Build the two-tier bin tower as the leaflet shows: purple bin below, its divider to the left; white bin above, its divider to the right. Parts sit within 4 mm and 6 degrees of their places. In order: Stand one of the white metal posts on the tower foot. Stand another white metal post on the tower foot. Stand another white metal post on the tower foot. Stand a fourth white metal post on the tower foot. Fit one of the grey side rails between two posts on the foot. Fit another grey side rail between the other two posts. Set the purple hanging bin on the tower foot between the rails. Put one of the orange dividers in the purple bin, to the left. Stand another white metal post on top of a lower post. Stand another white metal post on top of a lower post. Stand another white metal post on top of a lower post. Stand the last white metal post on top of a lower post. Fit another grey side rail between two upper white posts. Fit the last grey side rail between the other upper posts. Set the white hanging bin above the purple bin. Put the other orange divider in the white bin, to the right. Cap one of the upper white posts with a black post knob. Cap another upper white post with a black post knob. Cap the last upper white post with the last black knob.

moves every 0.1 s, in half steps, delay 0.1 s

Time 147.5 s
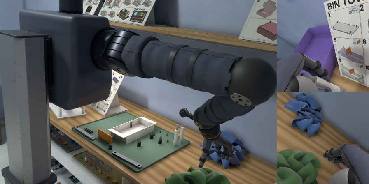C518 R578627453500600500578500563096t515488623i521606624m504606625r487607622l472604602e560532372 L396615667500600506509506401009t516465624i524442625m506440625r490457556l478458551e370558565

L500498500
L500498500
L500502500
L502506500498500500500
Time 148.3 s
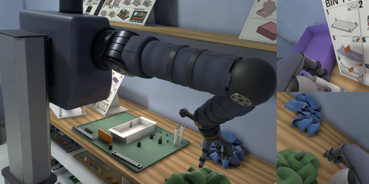C518 R578627453500600500578500563096t515488623i521606624m504606625r487607622l472604602e560532372 L397617667499600504509504400009t516465624i524442625m506440625r490457556l478458551e371559566

L500510500
L500512500
L500512500
L500512500
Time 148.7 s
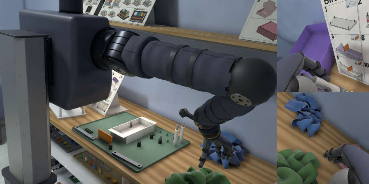C518 R578627453500600500578500563096t515488623i521606624m504606625r487607622l472604602e560532372 L397619667499600504509504400009t516465624i523442625m506440625r490457556l478458551e372560566

L500510500
L500510500
L500510500
L500512500
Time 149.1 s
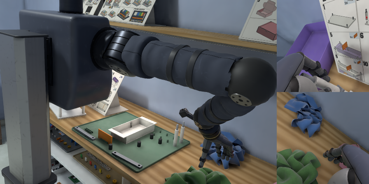C518 R578627453500600500578500563096t515488623i521606624m504606625r487607622l472604602e560532372 L397622667499600503509504400009t516465624i523442625m506440625r490457556l478458551e373562566

L500510498
L500506498
hold
hold
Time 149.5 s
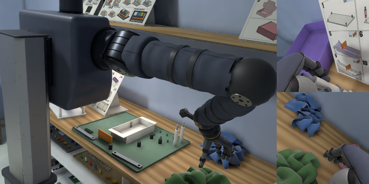C518 R579627453500600500578500563096t515488623i521606624m504606625r487607622l472604602e560532372 L397622667499600504509504401009t516465624i523442625m506440625r490457556l478458551e373562566

L500506500t501489496i499507497m500506497
Lt501496499i499503499m500502499
Lt500501500i500499500m500499500
L500504500t500502500i500498500m500498500
Lt500503500i500496500m500497500
Lt500503500i500496500m500496500
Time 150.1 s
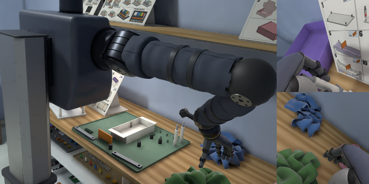C518 R578627453500600500578500563096t515488623i521606624m504606625r487607622l472604602e560532372 L397623667499600504509504400014t516468624i524440625m506438625r490457556l478458551e373562566

Lt500508500i500491500m500492500r500501502l500501501
Lt499507500m500494500r500502506l501502505
Lr500502504l500501504
Lr501503504l500501503
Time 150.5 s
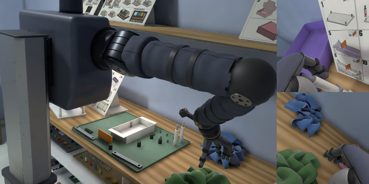C518 R578627453500600500578500563096t515488623i521606624m504606625r487607622l472604602e560532372 L397623667499600504509504400029t515475624i524431625m506431625r490459560l478460555e373562566

Lr500501505l501502503
Ll501502503
L500496500
L500470500r500500502l500500502
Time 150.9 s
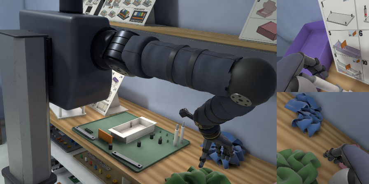C518 R578627453500600500578500563096t515488623i521606624m504606625r487607622l472604602e560532372 L397623667499600503509504400030t515476624i524431625m506431625r490460565l479462558e373562566

L500440500r500500501
L500412500500502500500l500499501
L504400496500504500500
L530424476500512500500e470462492
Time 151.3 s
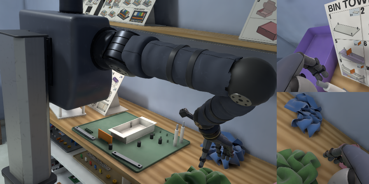C518 R578627453500600500578500563096t515488623i521606624m504606625r487607622l472604602e560532372 L397606667499600504508504400030t515476624i524431625m506430625r490460566l478461559e369556566

L560462451498520500500
L577490437498522500500
L585506433498522500500
L587514431498524500500
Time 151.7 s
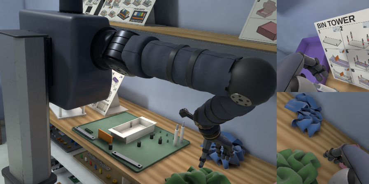C518 R578627453500600500578500563096t515488623i521606624m504606625r487607622l472604602e560532372 L413601655499600504493503400030t515476624i524431625m506430625r490460566l478461559e363552563

L587514431498524500500
L587514431498524498500
L587514431498524498500
L585512431498524500500
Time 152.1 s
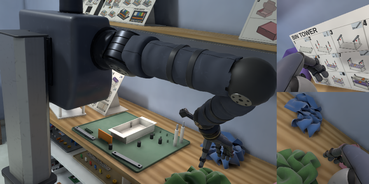C518 R578627453500600500578500563096t515488623i521606624m504606625r487607622l472604602e560532372 L432604640500600503475503403030t515476624i524431625m506430625r490460566l478461559e363553563

L585512431498524500500
L587514433500524500500
L587512433500524500500e526524510
L585512431498524500500
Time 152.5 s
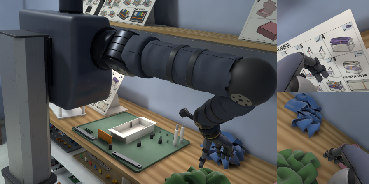C518 R578627453500600500578500563096t515488623i521606624m504606625r487607622l472604602e560532372 L450607625500600503458502409030t515476624i524431625m506430625r490460566l478461559e368559564

L585512433498522498500
L587512433498522498500
L587512431500524500500
L585512431500524500500
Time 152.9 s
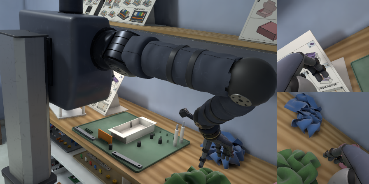C518 R578627453500600500578500563096t515488623i521606624m504606625r487607622l472604602e560532372 L469610610500600502443502418030t515476624i524431625m506430625r490460566l478461559e377567566

L585512431498524500500
L585512433498524500500
L587514431500524500500
L587512433500522500500
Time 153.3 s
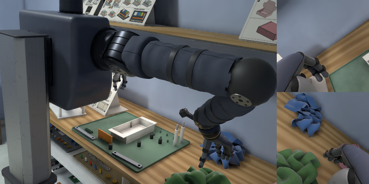C518 R578627453500600500578500563096t515488623i521606624m504606625r487607622l472604602e560532372 L488613595500600502429501430030t515476624i524431625m506430625r490460566l478461559e391575567

L585512433500522500500e570524501
L585512433500524500500e570518499
L585512431498524500500
L585512431498524500500
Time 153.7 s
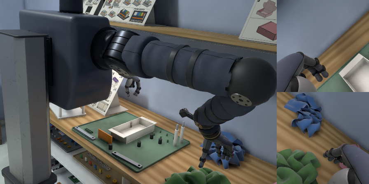C518 R578627453500600500578500563096t515488623i521606624m504606625r487607622l472604602e560532372 L507615580500600501418501443030t515476624i524431625m506430625r490460566l478461559e407580566

L585512431500522498500
L587512431500522498500
L587512431500524500500
L585512433500524500500
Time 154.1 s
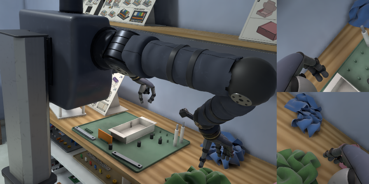C518 R578627453500600500578500563096t515488623i521606624m504606625r487607622l472604602e560532372 L526618565500600501409500459030t515476624i524431625m506430625r490460566l478461559e424583563

L585512433500524500500e580500479
L585510431500522500500e580494475
L585512431500522500500e580494469
L585512431500524498500e580492463
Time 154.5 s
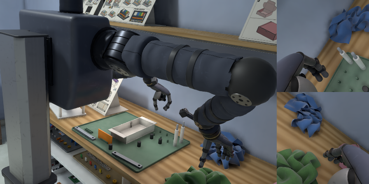C518 R579627453500600500578500563096t515488623i521606624m504606625r487607622l472604602e560532372 L545621550499600500403500475030t515476624i524431625m506430625r490460566l478461559e442583557

L583512433500524498500
L567522445498518500500
L548532464500514500500
L524524482500508498500
